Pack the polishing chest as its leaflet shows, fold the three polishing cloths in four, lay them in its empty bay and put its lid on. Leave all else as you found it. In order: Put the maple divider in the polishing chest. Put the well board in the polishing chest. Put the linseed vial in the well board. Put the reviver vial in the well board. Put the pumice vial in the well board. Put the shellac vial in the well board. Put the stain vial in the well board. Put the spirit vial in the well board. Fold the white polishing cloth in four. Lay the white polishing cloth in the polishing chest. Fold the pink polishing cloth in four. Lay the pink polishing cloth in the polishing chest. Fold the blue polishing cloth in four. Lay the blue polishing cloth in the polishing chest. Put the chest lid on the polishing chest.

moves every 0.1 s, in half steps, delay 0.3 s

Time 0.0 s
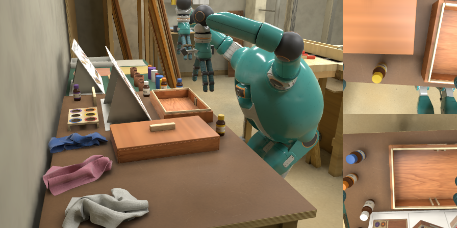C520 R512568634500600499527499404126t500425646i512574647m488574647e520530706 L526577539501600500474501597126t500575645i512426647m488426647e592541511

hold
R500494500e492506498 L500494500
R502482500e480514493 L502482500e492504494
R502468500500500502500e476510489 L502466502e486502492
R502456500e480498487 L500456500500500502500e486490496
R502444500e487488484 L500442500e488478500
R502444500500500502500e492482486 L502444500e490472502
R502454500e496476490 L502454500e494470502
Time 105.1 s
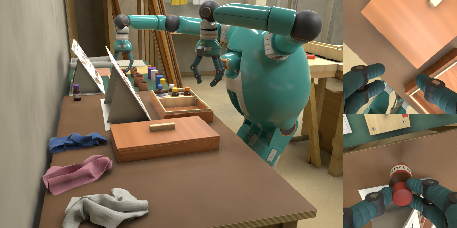C520 R439590661500599486600501507014t500485645i512515647m488516647e499538714 L530573530500600500414500550037t500528646i512474647m488474647e597524497

R562464494500514498500
R561470484500516500500
R555476470498518500500
R550486456498518498500
R544490446500520498500e495488484
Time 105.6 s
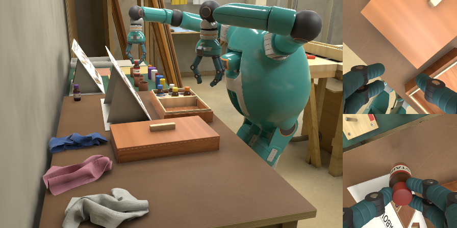C520 R457580659498599486600501492014t500485645i512515647m488516647e504533725 L530573530500600500414500550037t500528646i512474647m488474647e597524497

R542494439500520500500e491484474
R542496437500520500500
R542496437498522500500
R542496437498522498500
R540494437500520498500
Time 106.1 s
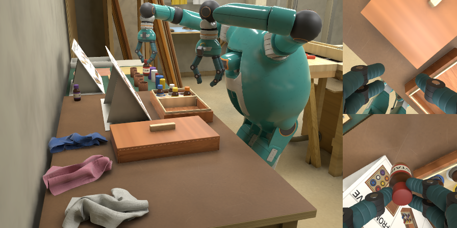C520 R469577645495599487596501474014t500485645i512515647m488516647e503529720 L530573530500600500414500550037t500528646i512474647m488474647e597524497

R540496437500520500500
R540498437500522500500e490486456
R538502437498518500500e490486450
R534510437498510500500
R528520441500506500500i500489496m500484494
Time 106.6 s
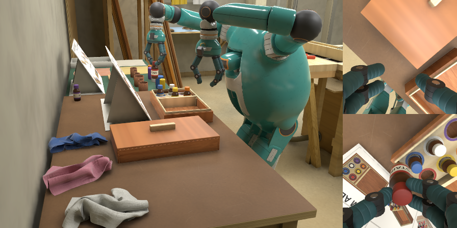C520 R482577626493599488588500453014t500485645i512515647m488516647e499527708 L530573530500600500414500550037t500528646i512474647m488474647e597524497

R522530447
R518542457
R511554472
R504556486
R502548494
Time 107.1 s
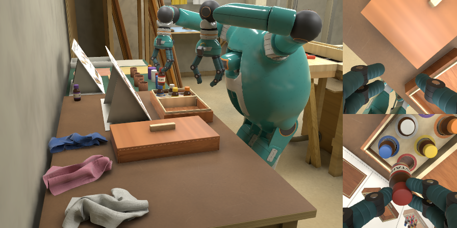C520 R488583613493599488586500450014t500485645i512515647m488515647e496529695 L530573529500600500414500550037t500528646i512474647m488474647e597524497

R502530498e498510498
R500514500
hold
hold
hold
